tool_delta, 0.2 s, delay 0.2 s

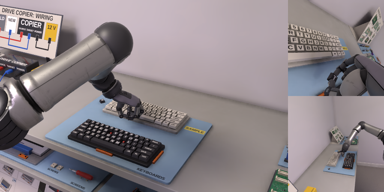R -56 617 964, 0 100 0, 100 0 1, 6, tips 15 25 91, 15 50 92, 6 37 54, -9 35 49. Base. Camera 671, -1 48 88, 100 2 0

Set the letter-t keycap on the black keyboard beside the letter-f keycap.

R479463498500500430494t500506497i501494497m500501499r500500499 B500500500
